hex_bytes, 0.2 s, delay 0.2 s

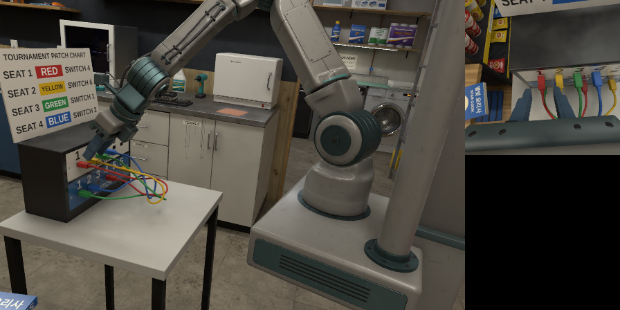R -292 280 735, -57 81 11, 24 4 97, 35. Base. Camera 453, 3 33 94, 100 -10 0

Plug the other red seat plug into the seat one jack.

7B886B5C07F18CD7EAA39800800800
